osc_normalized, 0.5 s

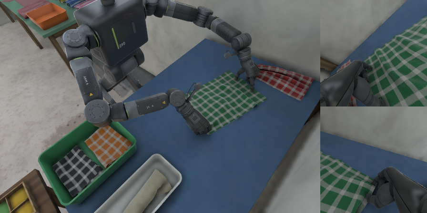R 586 -54 14, 9 33 -94, 97 -26 0, 16, tips 17 24 124, 16 65 125, 6 44 73, -9 41 64, -22 40 58. L 602 299 13, -2 -5 -100, -95 30 0, 66, tips 16 7 123, 15 -104 124, 6 -44 74, -10 -40 66, -22 -39 60. Base. Camera 778 -454 740, -48 39 -79, 74 66 -12

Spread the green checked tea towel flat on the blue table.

[0.003, -0.001, 0.000, 0.000, 0.000, 0.000, 0.68, 0.000, 0.000, 0.000, 0.000, 0.000, 0.000, 0.000, 0.000, 0.000, 0.000, 0.000, 0.000, 0.000, 0.000, 0.000, 0.000, -0.002, 0.000, 0.000, 0.000, 0.000, -0.29, 0.000, 0.000, 0.000, 0.002, 0.042, 0.010, 0.000, 0.000, 0.000, 0.000, 0.000, 0.000, 0.000, 0.000, 0.000, 0.000, 0.000, 0.000]
